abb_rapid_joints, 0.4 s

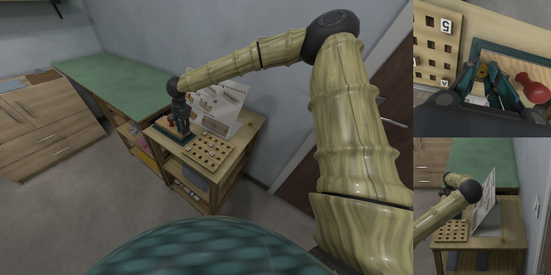R joints 119 17 60 103 -66 -65 -63, 688 71 72, 1 0 -100, 70 72 0, 21. Torso joints 515. Head -5 46. Camera 131 -7 565, 70 -6 -71, -8 -100 0
MoveAbsJ [118.7,16.8,59.5,102.6,-65.8,-65.3,-62.8], vmax, fine, tool0;
g_MoveTo 21.0;
Set_torso [515.3];
Set_head [-4.8,45.5];

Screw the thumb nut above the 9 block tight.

MoveAbsJ [124.1,13.4,52.6,102.7,-59.3,-59.3,-15.0], vmax, fine, tool0;
g_MoveTo 11.4;
